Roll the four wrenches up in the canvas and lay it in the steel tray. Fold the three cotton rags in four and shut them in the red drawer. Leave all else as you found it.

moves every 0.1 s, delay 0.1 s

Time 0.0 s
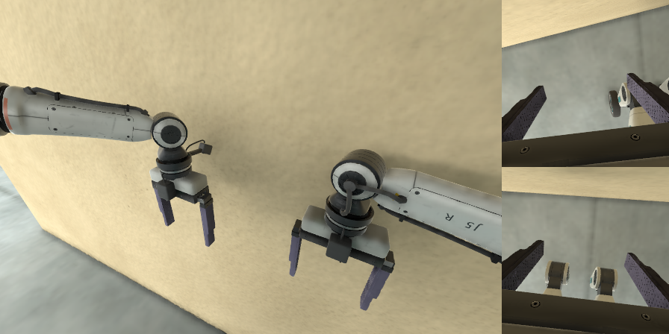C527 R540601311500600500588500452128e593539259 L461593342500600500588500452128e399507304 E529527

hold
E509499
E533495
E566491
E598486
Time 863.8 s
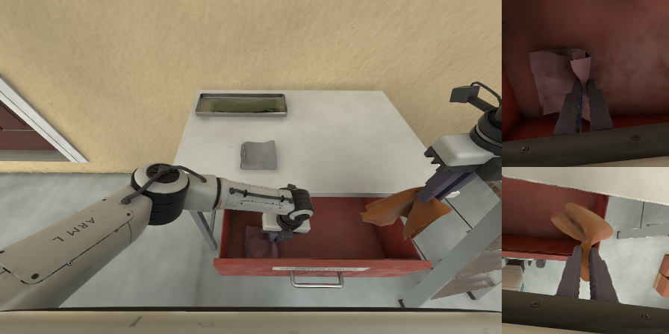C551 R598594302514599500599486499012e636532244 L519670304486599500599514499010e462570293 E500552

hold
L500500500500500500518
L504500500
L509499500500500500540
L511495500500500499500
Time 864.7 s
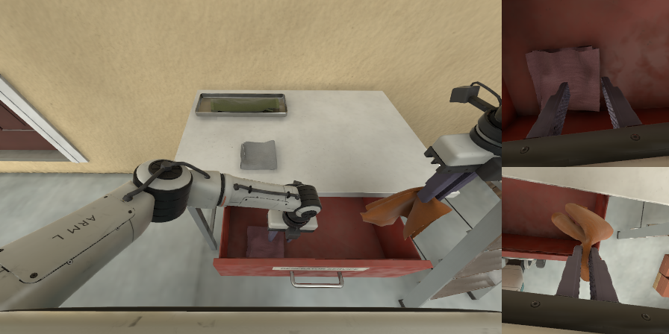C551 R598594302514599500599486499012e636532244 L524663304489599500599511499050e463566294 E500552

L499476500500500498500
L499477500500500498500
L499478500
L499478501499500499500
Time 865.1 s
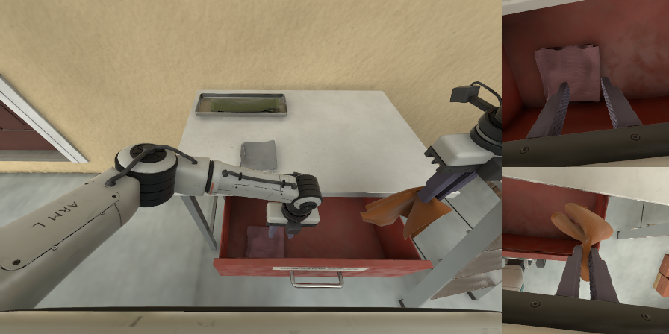C551 R598594302514599500599486499012e636532244 L524653304492600500600508499050e458562298 E500552

L498478501499500499500
L498478500500500498500e491486507
L498478499
L498478500500500499500
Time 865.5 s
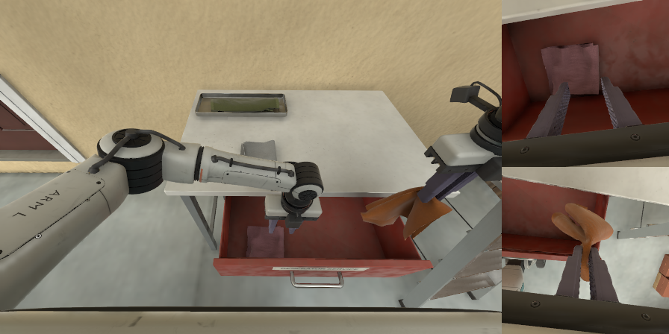C551 R598594302514599500599486499012e636532244 L523643304495600500600505499050e454556301 E500552

L498478500
L497478501500500498500
L497478501500500498500
L497478500
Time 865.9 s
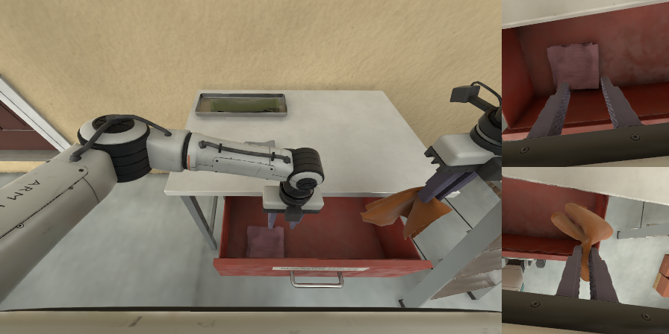C551 R598594302514599500599486499012e636532244 L522633304497600500600503499050e450552302 E500552

L497478500499500499500
L497479500499500498500e492488503
L497481501e493488503
L498486500500500499500
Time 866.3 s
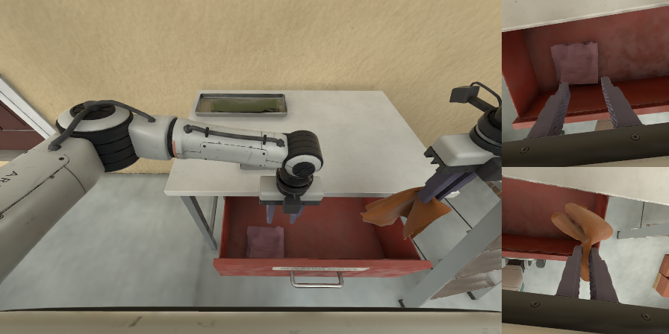C551 R599594302514599500599486499012e636532244 L521624304500600500600500499050e447547304 E500552

L498490500
L499494500
hold
hold
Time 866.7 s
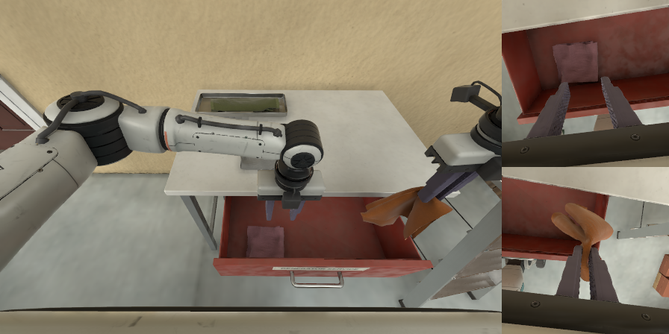C551 R598593302514599500599486499012e636532244 L520621304500600500600500499050e446545304 E500552

hold
hold
R495500500e499496502 L495499501
R490500499500500501500 L489497501500500500497
R485500499 L483495502
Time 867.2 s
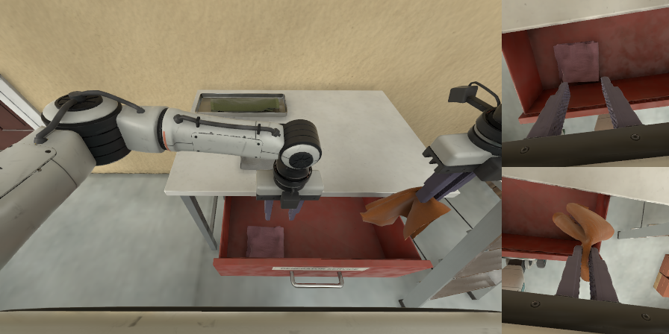C551 R596594302513599500599487499012e636531245 L518621304500600500600500499050e443545304 E500552

R481500499500500502500 L479494502
R478500500500500502500 L477493502
R477501500500500502500 L475493503
R476502501500500502500 L474493503
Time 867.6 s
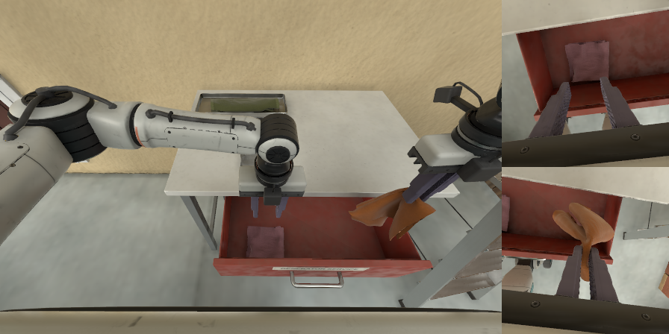C551 R587594301511599500599489499012e634530250 L508618305500600500600500499047e433543304 E500552

R475502501500500502500 L474493502
R475501501500500502500 L474493502
R475501502500500503500 L474494503500500500497e474492495
R474502502500500503500 L474494503
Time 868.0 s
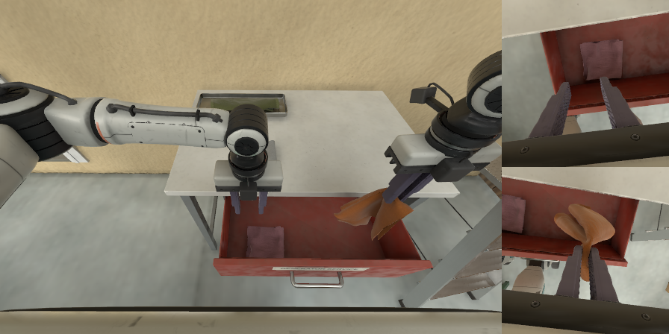C551 R577595302508600500600492499012e632530258 L497615307501600500600499499047e422541303 E500552

R473502502500500502500 L474494503
R471502504500500502500 L473494503500500501497
R469503505500500503500e487497522 L472494505
R469504505500500503500e484496523 L471494506
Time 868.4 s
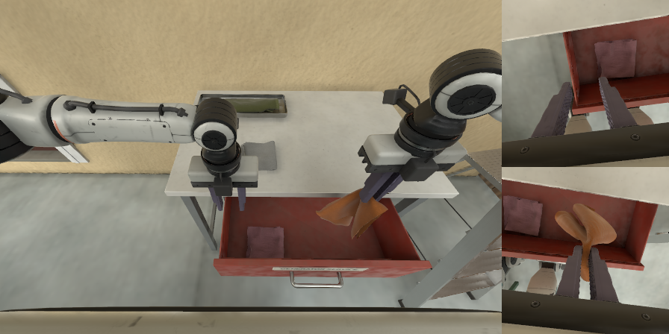C551 R564596304505600500600495499012e626529267 L485612308500600500600500499043e410539299 E500552

R469503506501500503500 L472494506499500500497
R472504506500500503500 L474494506
R475505506500500503500 L477495506
R481506507 L481496507
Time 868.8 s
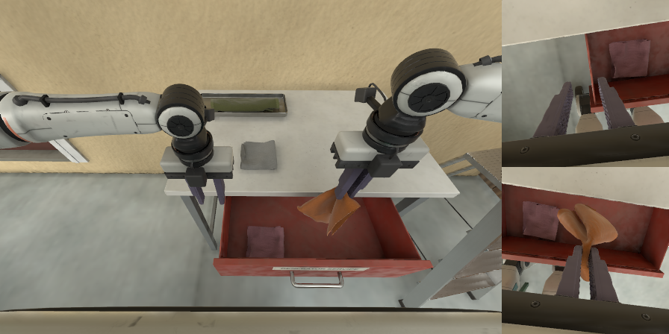C551 R553597306502600500600498499012e621528275 L475610311500600499600499499040e402538295 E500552

R487506509500500502500 L484496507e488493493
R491508513 L486496507
R494509518 L487496507
R496510523e490501510 L488496507
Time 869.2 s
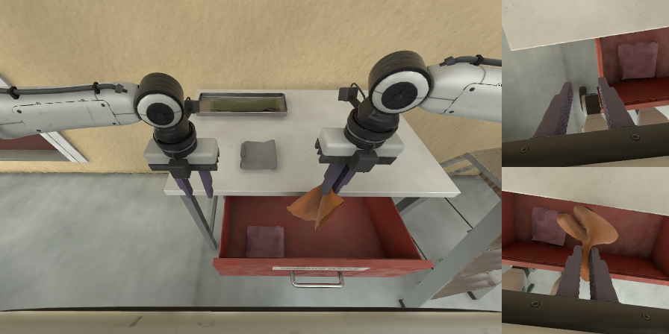C551 R547600312499600499600501499012e616530281 L467607314500600499600500499040e395535291 E500552

R497511527 L490496507
R498511529 L492497506
R500512529501500500500 L494498506
R501510529 L496499504
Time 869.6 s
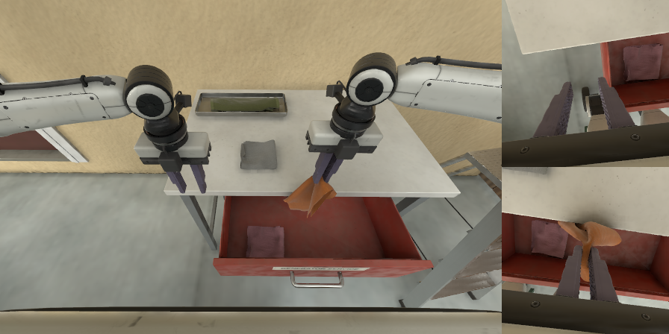C551 R546606324499600499600501499012e611532286 L463606317500600499600500499040e393534290 E500552

R502509528502500500500
R502508526
R502508525502500500500
R503507526502500500500
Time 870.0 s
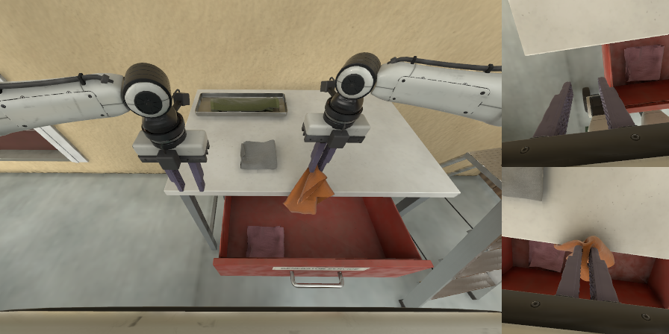C551 R547609336499600501600501499012e606534289 L463606317500600499600500499040e393534290 E500552

R503507526502500500500e490500507
R503507526502500500500
R502507526503500499500 L500500500
R502506525
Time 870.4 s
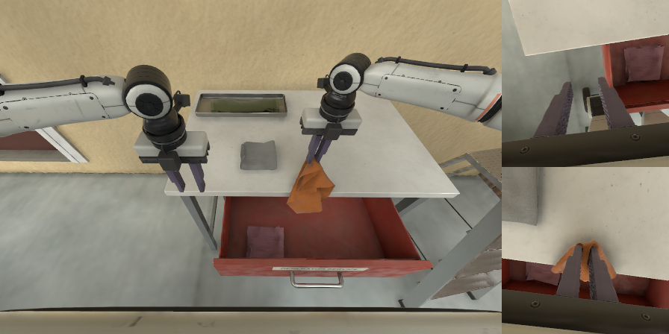C551 R549613348500600503600500499012e601536293 L463606317500600499600500499040e393535290 E500552

R502505523502500500500
R502504518
R501503513
R500501507
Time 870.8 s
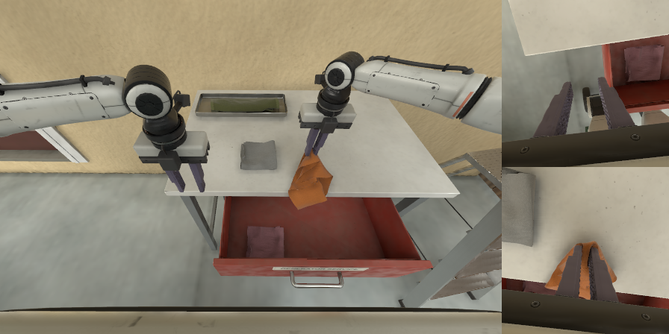C551 R549615356500600505600501499012e597537295 L463606317500600499600500499040e393535290 E500552

R500500502501500500500
hold
hold
hold
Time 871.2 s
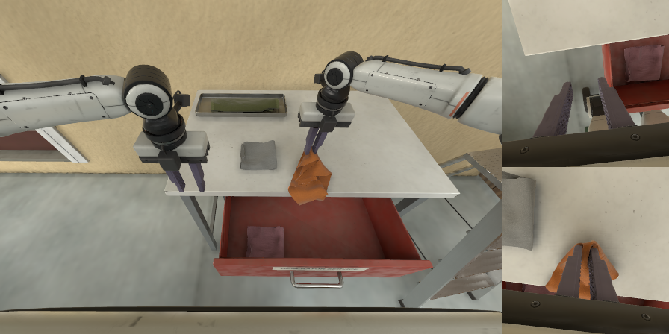C551 R549615356500600506600501499012e597538295 L463606317500600499600500499040e393535290 E500552

hold
hold
hold
hold
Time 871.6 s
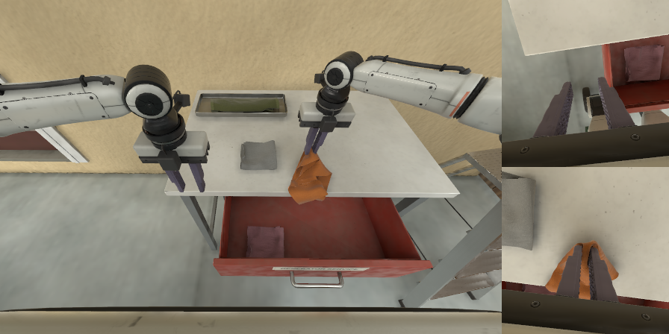C551 R549615356500600506600501499012e597538295 L463606317500600499600500499040e393535290 E500552

hold
hold
hold
R501501504
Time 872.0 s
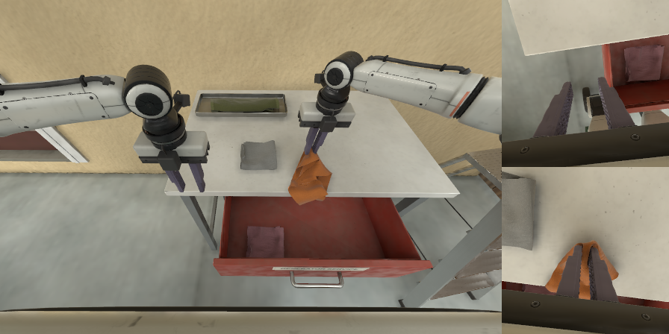C551 R549615356500600506600501499012e597538295 L463606317500600499600500499040e393535290 E500552

R502503508501500499500
R502505512503500500500
R503506515504500500500
R503507516504500500500
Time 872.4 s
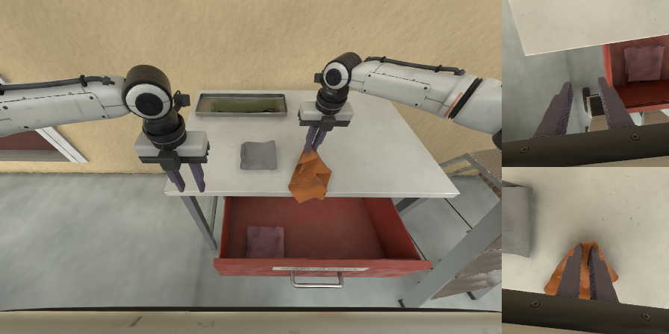C551 R550617361500600509600500499012e595539296 L463606317500600499600500499040e393535290 E500552

R503508517504500500500
R504509518504500500500
R503509518505500500500
R503510517505500499500
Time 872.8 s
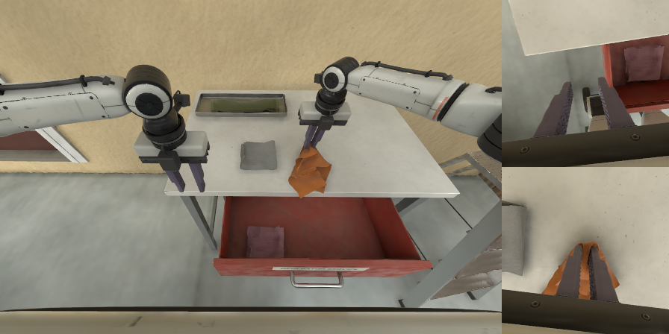C551 R552620368500599514600500499012e593541297 L463606317500600499600500499040e393535290 E500552

R503510517505500499500e493503503
R502510515504500500500e493503503
R502509513504500500500
R502508511503500500500
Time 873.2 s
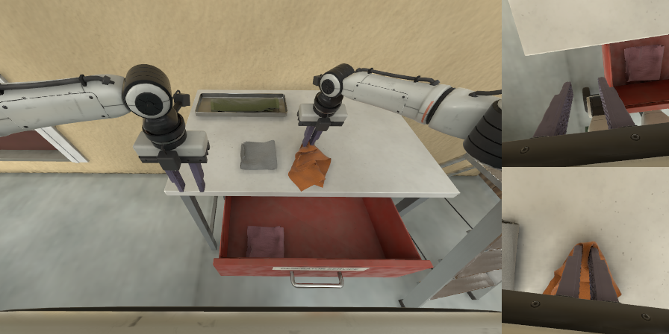C551 R553625375500598521600500499012e590543298 L463606317500600499600500499040e393534290 E500552

R501507508502500500500
hold
R501501501
hold
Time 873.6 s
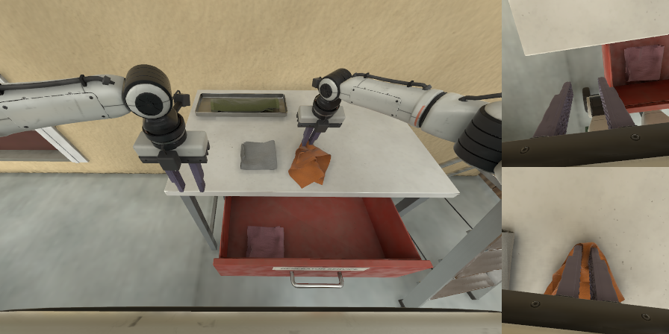C551 R553627377500597522600500499012e588544298 L463606317500600499600500499040e393534290 E500552

hold
R500499500500500500529
R500497500500500500538
R500488499
R500480497499500500533
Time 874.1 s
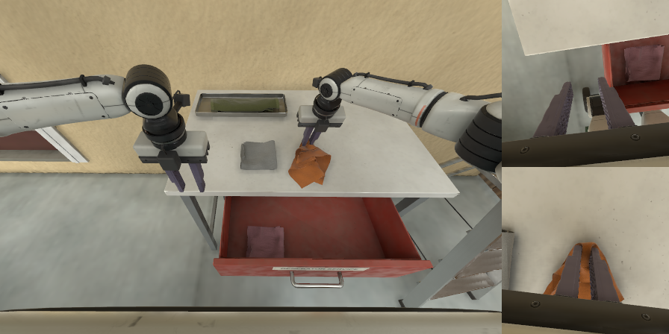C551 R553626377500597522600500499033e589543298 L463606317500600499600500499040e393534290 E500552

R499477495497500500500
R497478493495500500500
R494480490494500500500
R491482487493500500500
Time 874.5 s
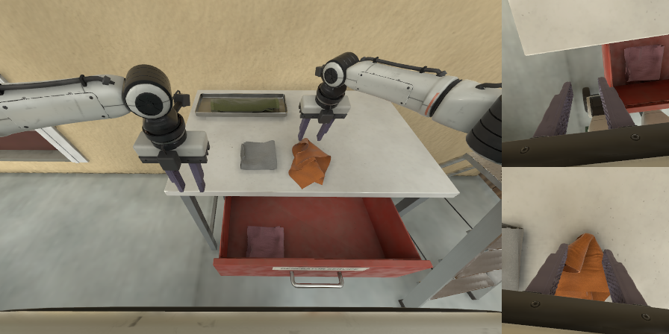C551 R553616375500598518600500499055e589539298 L463606317500600499600500499040e393534290 E500552

R487484484493500501500
R485486482493500500500e493490503
R483488481493500500500e492489504
R482489481493500500500e491492503
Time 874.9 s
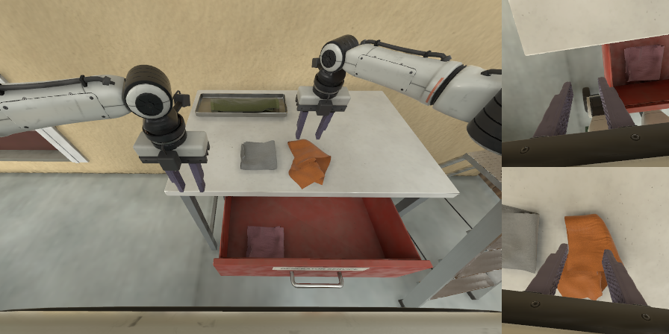C551 R547610368500600507600500499055e586535300 L463607317500600499600500499040e393535290 E500552

R485493484494500500500
R488495488496500500500
R494499493
R498500498
